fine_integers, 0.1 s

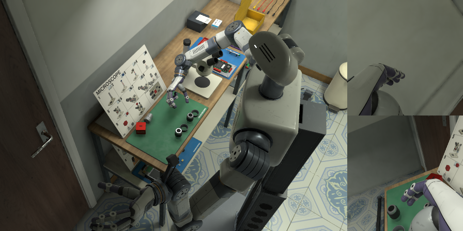R 401 -272 947, -58 59 -57, 71 70 0, 58, tips 15 11 124, 23 83 126, 6 83 126, -10 40 66, -21 39 59. L 416 523 1480, 95 27 17, 32 -88 -35, 96, tips 15 12 123, 21 -106 124, 4 -106 125, -13 -107 122, -28 -104 102. Base. Camera 187 784 2241, 14 -59 -79, -96 -27 4
40083,-27206,94725,-8551,-20422,-4477,5752,1521,1062,12429,2344,8293,12561,635,8335,12555,-973,4038,6589,-2100,3947,5909,41591,52265,147984,-17584,711,-19916,9600,1502,1197,12309,2112,-10564,12424,395,-10617,12530,-1257,-10691,12154,-2815,-10437,10222,0,0,0

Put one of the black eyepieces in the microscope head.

40226,-21920,91862,-8593,-20434,-4491,5772,1506,981,12423,2348,8358,12559,632,8318,12552,-976,4041,6583,-2076,3950,5915,41566,52291,147998,-17576,710,-19925,9600,1502,1195,12310,2112,-10563,12425,395,-10616,12531,-1257,-10692,12153,-2815,-10436,10222,-1,-8,1
